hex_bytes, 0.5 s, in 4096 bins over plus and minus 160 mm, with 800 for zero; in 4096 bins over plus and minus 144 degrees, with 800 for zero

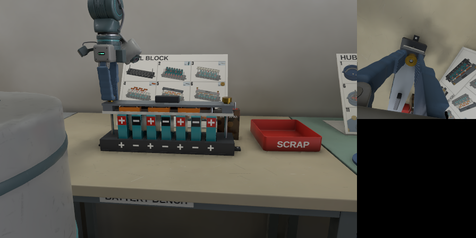R -198 129 788, 0 100 0, 9 0 100, 24. Base. Camera 1079, 0 25 97, 100 1 0

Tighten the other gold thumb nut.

77E7B3803800804B5AFFF800800800
